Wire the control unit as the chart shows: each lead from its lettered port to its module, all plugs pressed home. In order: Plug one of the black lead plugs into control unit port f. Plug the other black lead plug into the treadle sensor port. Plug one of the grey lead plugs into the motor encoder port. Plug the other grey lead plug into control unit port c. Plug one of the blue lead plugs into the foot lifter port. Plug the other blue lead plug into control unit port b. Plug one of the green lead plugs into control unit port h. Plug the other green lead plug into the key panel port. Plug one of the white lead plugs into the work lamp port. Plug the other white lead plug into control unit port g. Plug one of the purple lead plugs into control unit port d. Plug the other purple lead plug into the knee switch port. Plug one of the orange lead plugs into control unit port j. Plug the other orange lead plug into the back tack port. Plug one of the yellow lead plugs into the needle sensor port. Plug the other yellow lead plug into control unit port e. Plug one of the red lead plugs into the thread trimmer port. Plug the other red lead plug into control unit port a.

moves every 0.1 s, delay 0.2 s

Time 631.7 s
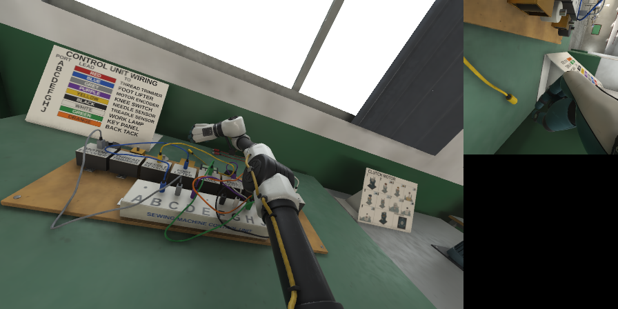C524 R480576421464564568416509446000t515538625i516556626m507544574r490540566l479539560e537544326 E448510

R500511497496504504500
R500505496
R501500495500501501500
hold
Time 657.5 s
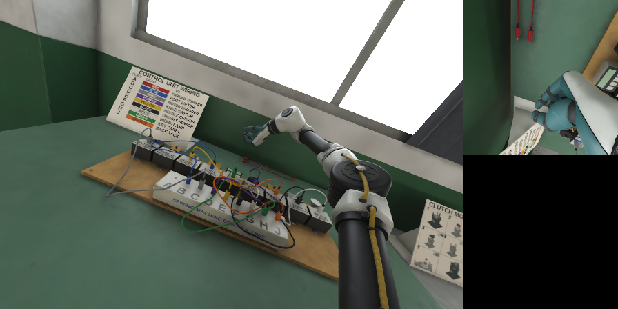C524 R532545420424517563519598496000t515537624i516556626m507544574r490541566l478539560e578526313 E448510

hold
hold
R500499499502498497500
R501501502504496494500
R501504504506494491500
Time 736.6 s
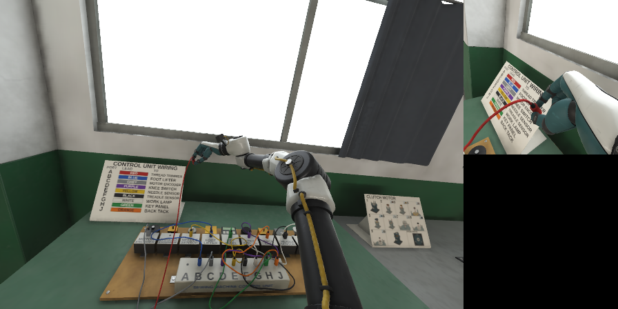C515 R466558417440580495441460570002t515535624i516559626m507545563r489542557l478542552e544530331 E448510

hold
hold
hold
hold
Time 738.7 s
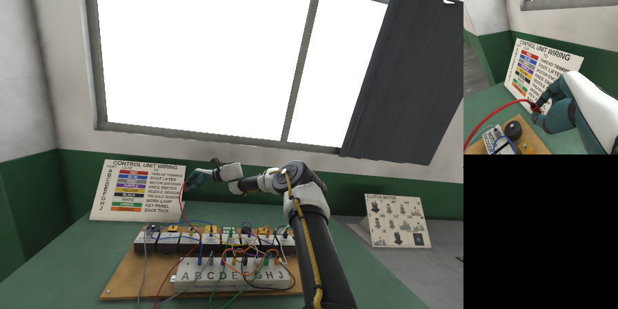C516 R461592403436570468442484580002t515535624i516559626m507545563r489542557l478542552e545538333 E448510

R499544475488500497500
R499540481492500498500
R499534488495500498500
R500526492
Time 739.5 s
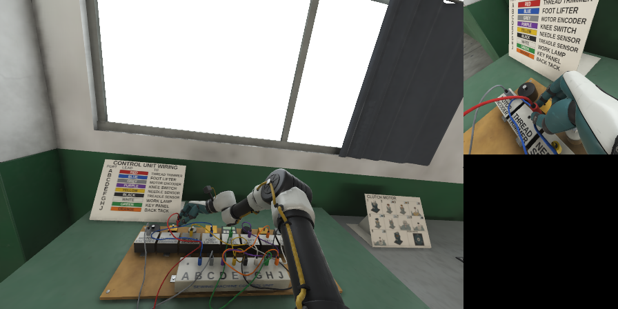C516 R460621390439564453442505582002t515535624i516559626m507545564r489542557l478542552e539545336 E448510

R500498499
hold
hold
hold
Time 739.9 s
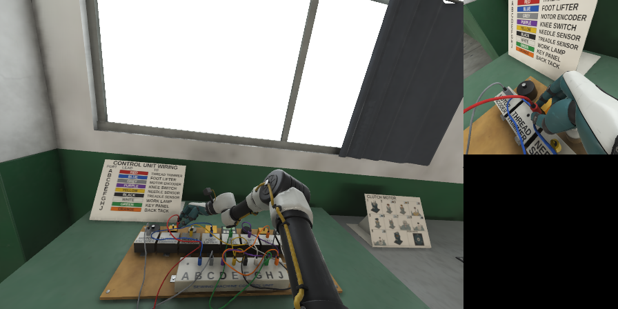C516 R460622390439564454442504582002t515535624i516559625m507545564r489542557l478542552e538545336 E448510

R501497498
R500492498
R499487497
R497485496500500500500
R496487495499500501500
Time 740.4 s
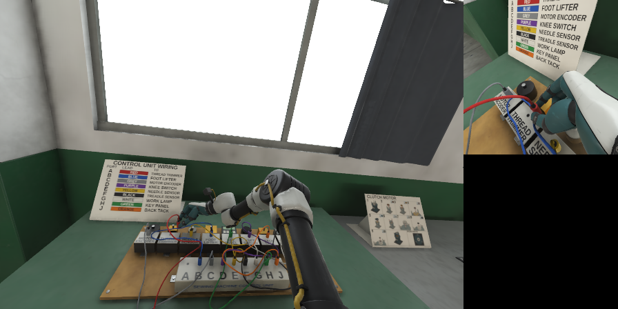C516 R459620390439564454443504582002t515535624i516559625m507545564r489542557l478542552e539544336 E448510

R493492494
R491496492498500501500
R489500491498500501500
R490503491498500502500
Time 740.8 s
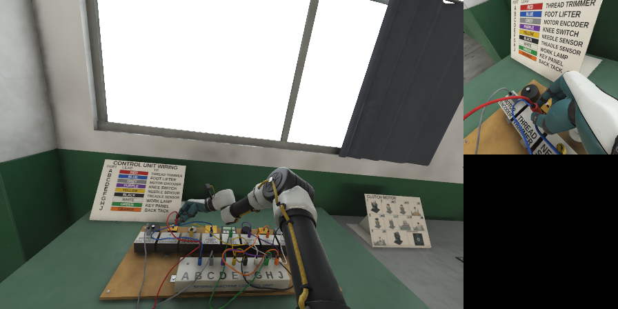C516 R457617389438563453442505582002t515535624i516559625m507545564r489542557l478542552e539542336 E448510

R492506492
R496509495
R498510497
R500510498
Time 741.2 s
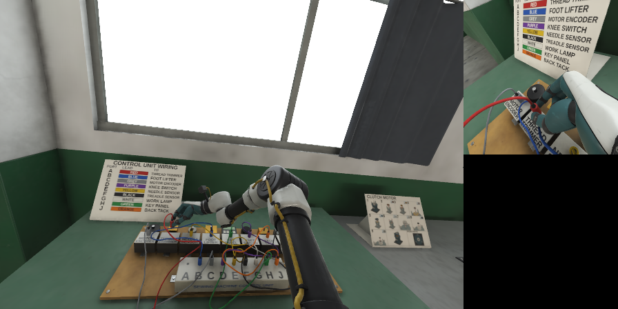C516 R453619386437561451442506582002t515535624i516559625m507545564r489542557l478542552e535542336 E448510

R500508498
R500507498
R500505498
R501504498
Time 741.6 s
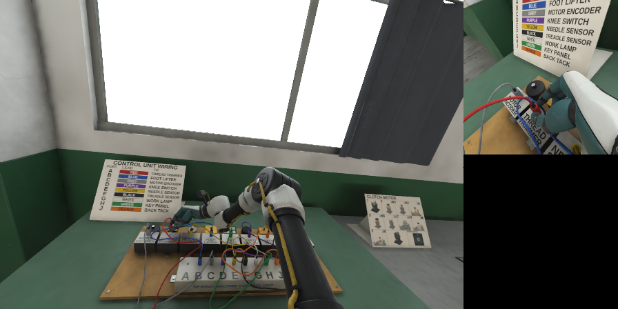C516 R453624386437561451442506582002t515535624i516559625m507545564r489542557l478542552e532544336 E448510

R501502499
hold
R500500498
R500500498
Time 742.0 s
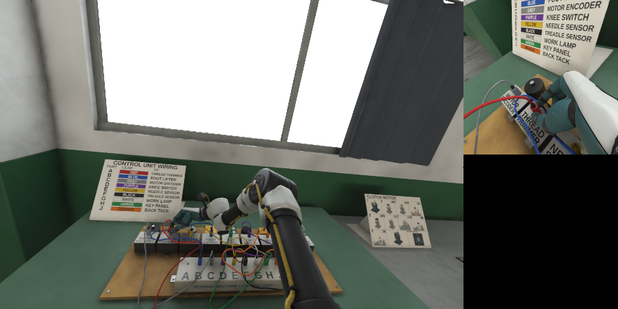C516 R453626386437561451442506582002t515535624i516559625m507545564r489542557l478542552e531545337 E448510

hold
hold
hold
hold
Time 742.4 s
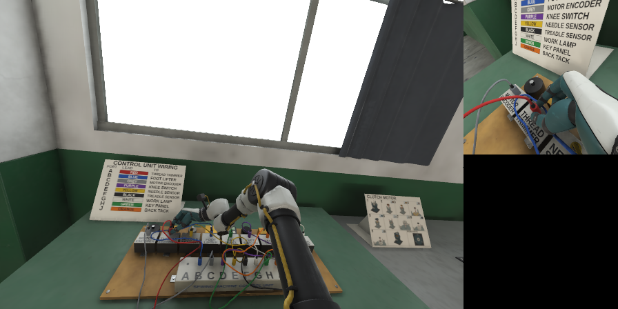C515 R453626386437561451442506582002t516535624i516559625m507545564r489542557l478542552e531545337 E448510

hold
Rt500510497i502489497m500500499
R500499498t500512496i502487496l501500499
R500500498t500514496i502485495r500501499
R500501498t501516495i502483494
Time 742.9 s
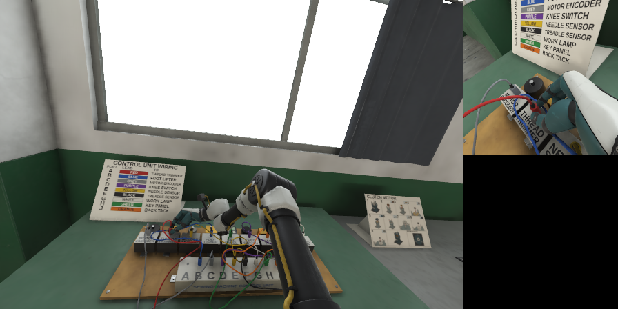C516 R453626386437561451442506582002t516535624i516558626m507545563r489542557l478542552e531545337 E448510

R500502498t501518494i503482493
R500502498
R501503498i503482493
R501504498
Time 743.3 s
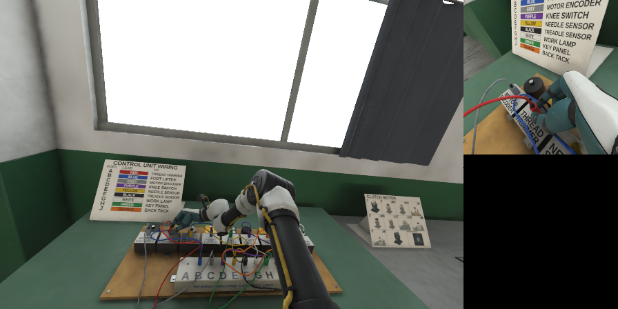C515 R453627386437561452442505582001t516535624i516557626m507545563r490543556l478542551e530546337 E448510

hold
hold
hold
hold
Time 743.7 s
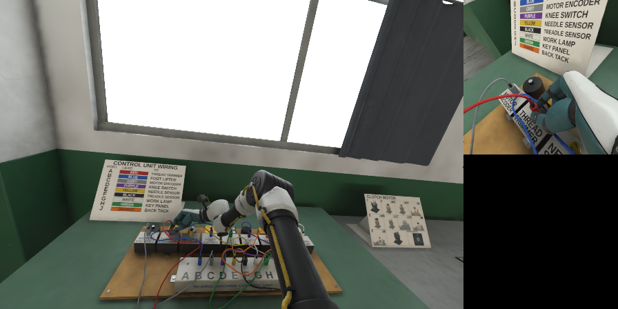C515 R453627386437560452443505582001t516535624i516557625m507545563r490543556l478542551e529546337 E448510

R501500496t500515495i503485494r500500501l500500501
R501497496t499506498i501495498m499499505r500498503l501499504
R501496496t499496500i500505500m499497506r500499505l501498506
R501496497t499493500i499507500m500499506r500498507l501498506
Rt499493500i498507500
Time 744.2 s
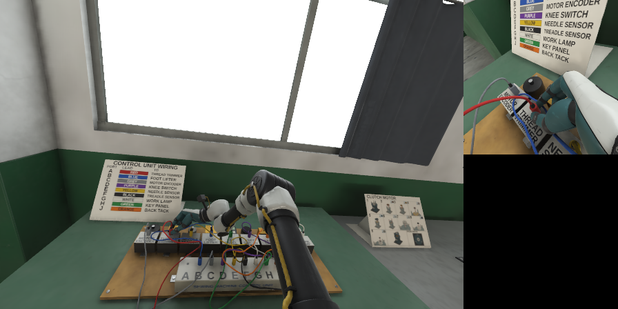C516 R454627385437561451442506582002t516534624i516559625m506543567r490542559l479541554e531545337 E448510

R501496498i499505500m500500503r500499504l500499503
R500491498502500502500t500499500i500502500m500500502
R500487498504500503500m500500502r500500502
R499483497506500504500i500499500m500500502
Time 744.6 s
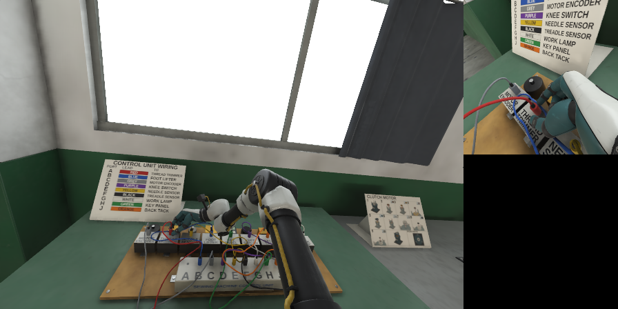C516 R454626385437561452442506582011t515528624i515566625m507543571r490540565l479539559e532545337 E448510

R499484496505500504500
R500489497503500503500m499501502
R500495498
Rm500501501
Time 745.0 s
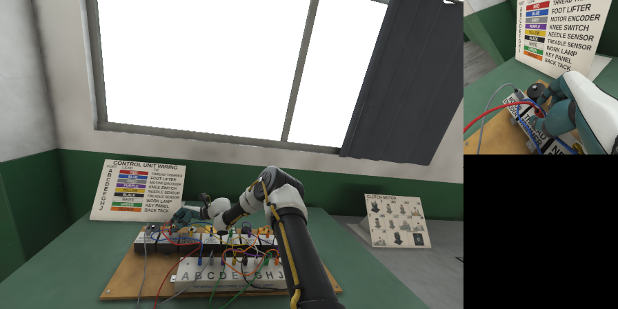C516 R453621385434560456442497582011t515528624i515565625m507543573r490540566l479539559e535542336 E448510

hold
hold
hold
hold
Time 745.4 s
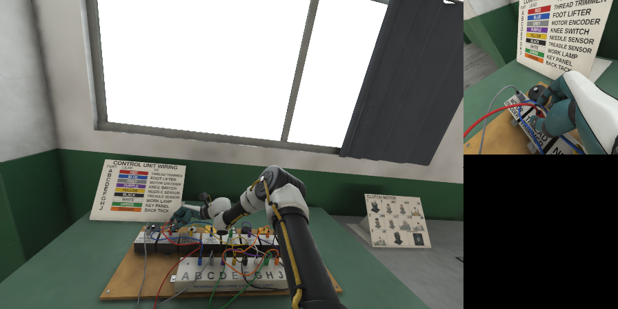C516 R453621385434560456442496582011t515528624i515565625m506544574r490540566l479539559e535542336 E448510

R500498500
hold
hold
hold
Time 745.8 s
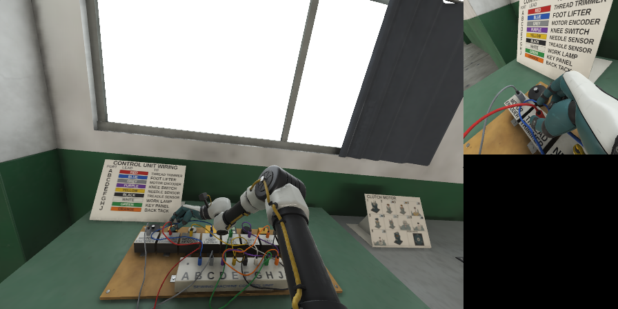C516 R453621385434560456442497582011t515528624i515565625m507544574r490540566l479539559e535542336 E448510

R500499498t500505500i500495500
R500501497
Ri500495500
Rt500504500i501494500
Rt500504500i501495500
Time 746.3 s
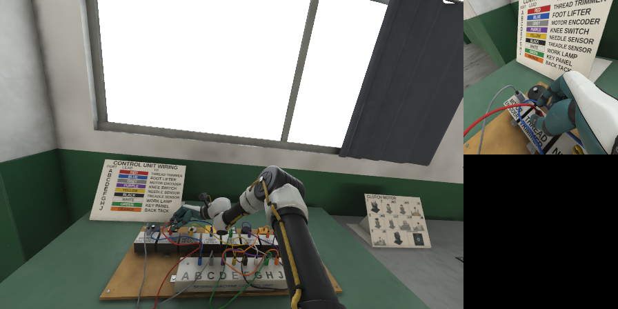C516 R453622385434560456442496582005t515532624i515561626m507544574r490540566l479539559e534542336 E448510

Rt500504500i501494500
Rt500504500i501494500
hold
Rt500509497i501490496m500500499r500500499l500500499
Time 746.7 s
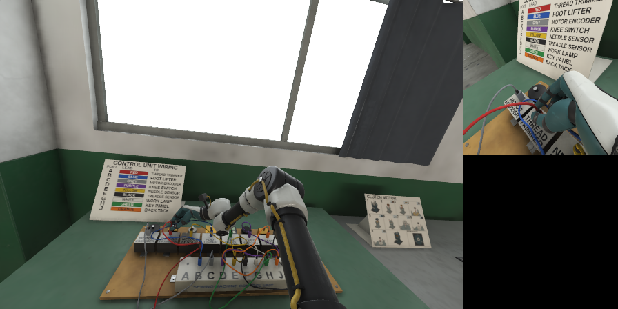C516 R453622385434560456442496582000t515536625i516555626m506544574r490540566l479539559e534542336 E448510

Rt502518494i503481493m500500497r500500497l501500497
Rt502525490i504476489
Rt502524491m500500497r500500497
Rm500500497r500500497l501500497
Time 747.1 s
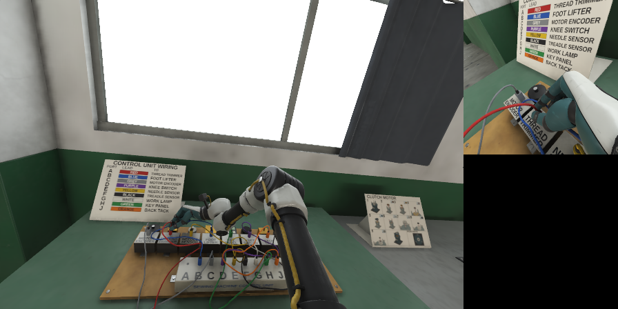C516 R453622385434560456442496582000t515537625i518553626m506544573r490540564l479539558e534542336 E448510

Rm500500497
R500500499m500500497r500500497
R500503500m500500497r500501497l500500498
R499506500
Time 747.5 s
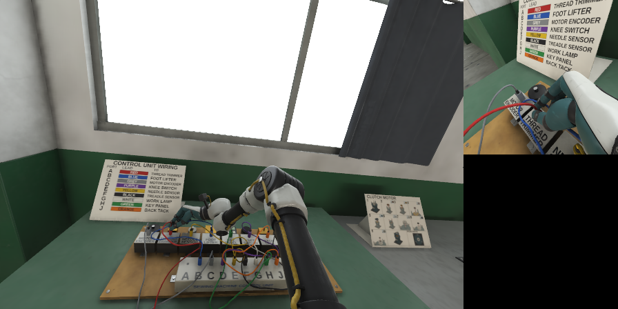C515 R453622385434560456442496582000t515538625i517553626m507544569r490540561l479539555e534543336 E448510

R498508499m500500497r500501497l500501498
R498510498
R500511498m500500497r500501498
R501511498
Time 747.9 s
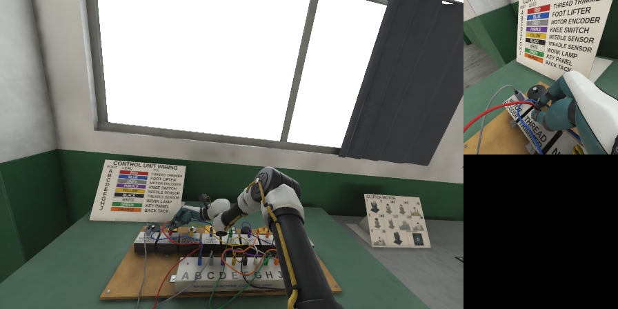C515 R452623386433560456442496582000t517538625i518553626m507544565r490541557l479540552e531544337 E448510

R501508498m500501498r500501499l500501499
R500510498
R500511498
R501512497
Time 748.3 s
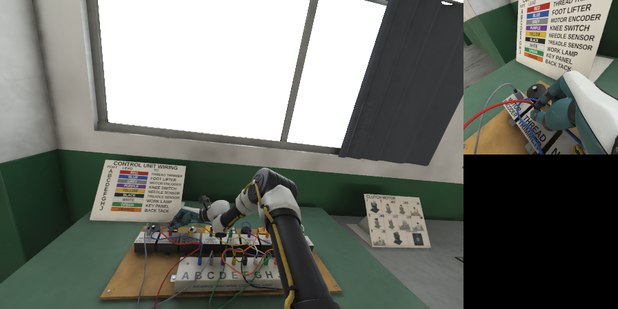C515 R452624386433559456442496582000t518538625i518553626m507544563r490542556l479541551e530545338 E448510

R501512497
hold
R501513497
hold
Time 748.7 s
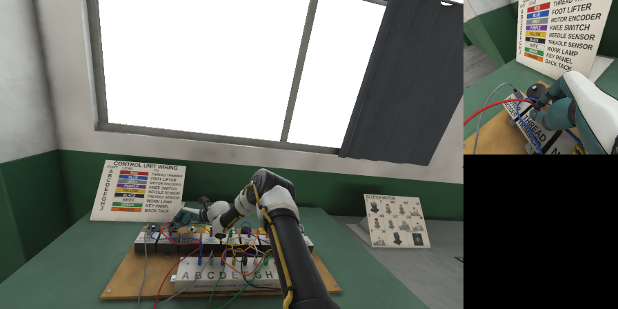C515 R452625387432559456442495582000t520538625i518553626m507545562r490542556l478541551e529545338 E448510

hold
R501506497t498523491r499501500l500501500
R501500497t497515494i501485494m500500503r500500501l500500501
R501499498t496501498i499501498m500499506r500499503l501499503
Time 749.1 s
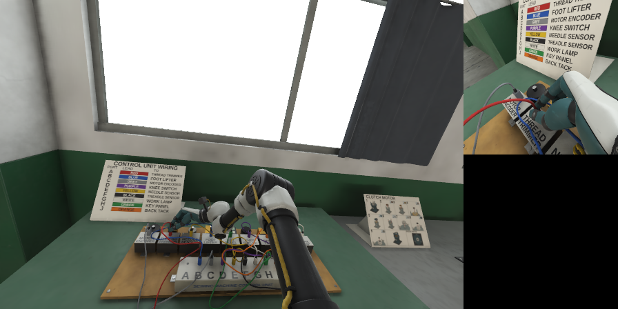C515 R452625387433559456442495582000t520538625i518553626m507545562r490542556l478541551e529545338 E448510

R501499498t496491499i498515500m500499510r500498508l501498507
R501499497t496490499i498516500m500499508r500499505l500499505
R502497498t496489500i498514500
R503492500t498494500i499504499m500500502r500500502l500500502
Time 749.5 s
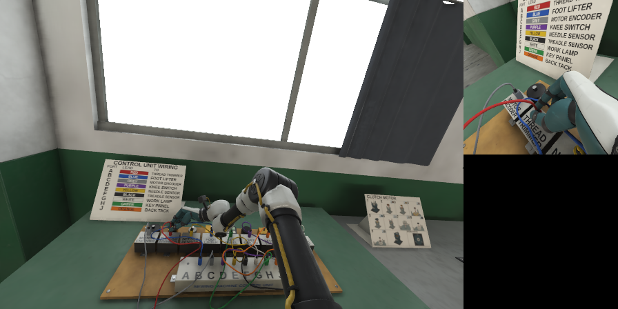C516 R453624385434560456442497582008t516531624i516564626m507543572r490541563l479540557e531544337 E448510

R506490502t500499501i500499500l501499503
R508488503r500500502
R507487503r500500502
R505490502t500501500
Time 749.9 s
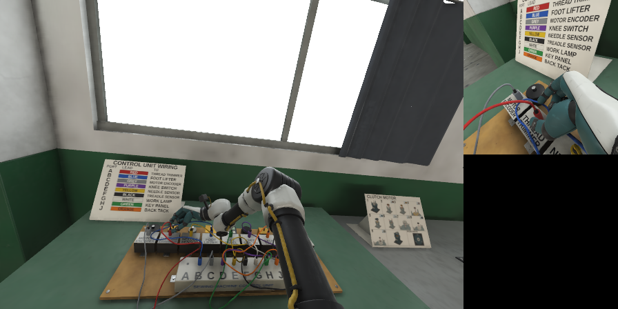C516 R454622386434560456442497582015t515526624i515568625m507543574r490541564l479539559e535543336 E448510

hold
hold
hold
hold
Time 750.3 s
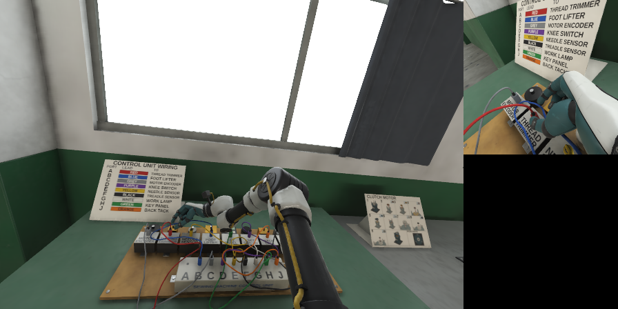C516 R456620387434560456442496582013t515527625i515567626m507543574r490541566l479539560e537543336 E448510

R504490501500499501500t500506500i500494500
R508481504501498502500
R512473503502496502500i500494500
R513471497502493502500t500505500i501494500
R509473483504489503500t500505500i501495500
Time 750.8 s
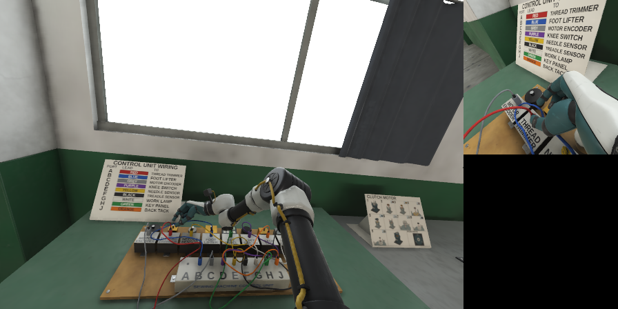C516 R457615389433560455441495581006t515532625i515562626m507543574r490541566l479539560e542543335 E448510

R503479469505485504500t500502499i500497499
R496485458506482505500t501507498i501492498m500500499r500500499l500501499
R493490454506481506500t500502500i500499500m500500501r500499500
R491493452506482507500
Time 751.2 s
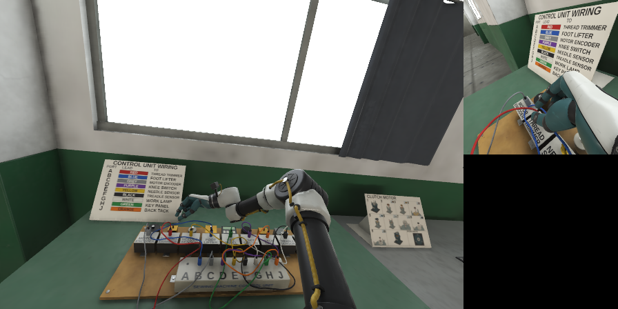C516 R460606381439560448429488569000t515536624i516556625m507543574r490541566l479539560e550543334 E448510

R490494451506483509500r500500501
R491495449505483510500
R493495448505483510500l500499501
R495495447505484510500
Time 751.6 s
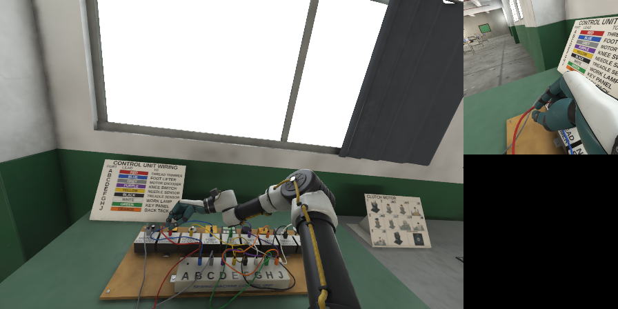C516 R456604361447559439416474548000t515538624i516555626m507543575r490540566l479540559e551542333 E448510

R497496447505485511500
R500498445505485512500
R503499444505485512500
R505502444505484512500
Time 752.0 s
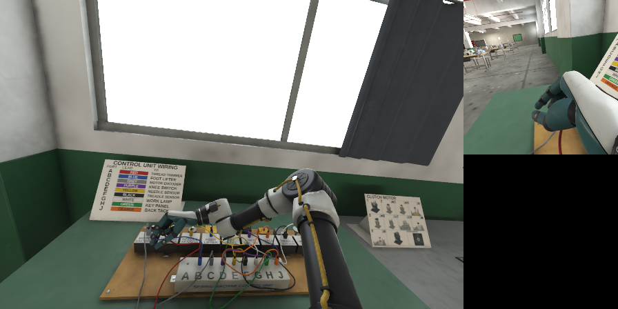C515 R454603340453557432413459526000t515538625i516556626m507543575r490540566l479539560e552542333 E448510

R507505444505484511500
R509507445506484509500
R512508445507483508500
R514509448507482507500
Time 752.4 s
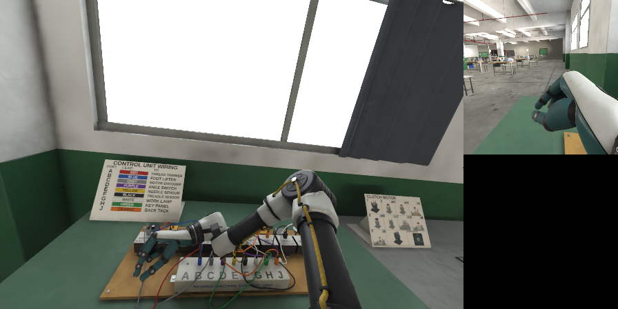C515 R457605315461555427418443501000t515538625i516556626m507543575r490540566l479539560e552543333 E448510

R515510449507482507500
R516509451506482507500
R517508453506482507500
R519507454505482507500
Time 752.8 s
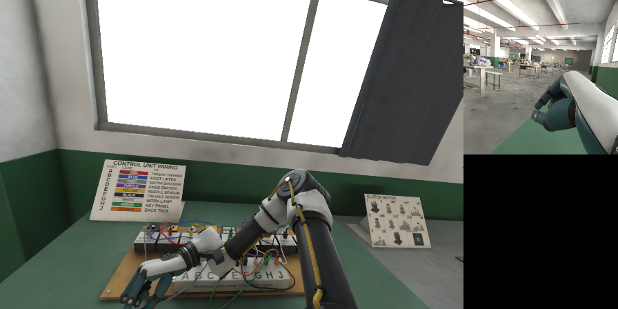C515 R463609295473559424427436476000t515538625i516556626m507543575r490540566l479539560e547542335 E448510

R521506456505482507500
R523505458504482507500
R523504461503483507500
R521502467502485507500
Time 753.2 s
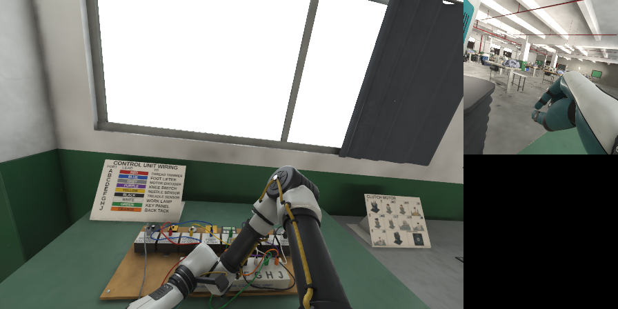C515 R470612279485562423440432457000t515538625i516556626m507543575r490540566l479539560e540541335 E448510

R518501472501487506500
R514500479500490504500
R511500484500493503500
R506499491500496502500
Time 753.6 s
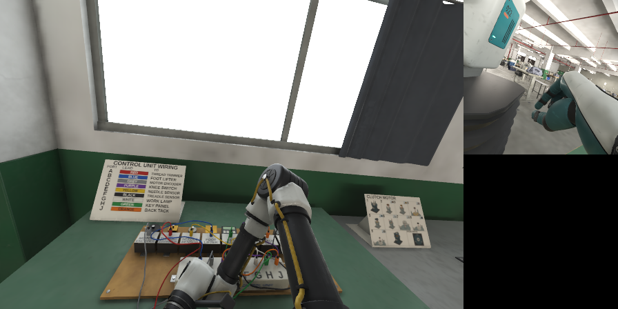C515 R478614267494563423456429445000t515538625i516556626m507543575r490540566l479539560e533541336 E448510

hold
hold
hold
hold
